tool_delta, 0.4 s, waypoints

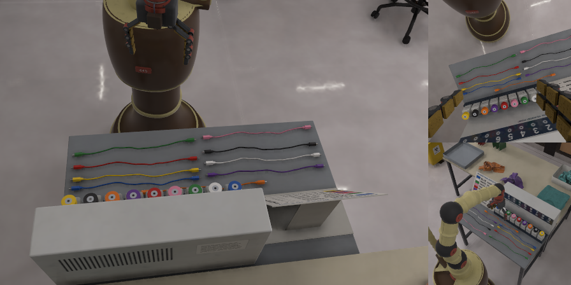R -87 737 782, 0 100 0, 99 0 -10, 132. Base. Camera 1904, 7 82 57, 100 -8 0

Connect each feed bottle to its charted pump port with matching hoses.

R500500600 B500500500
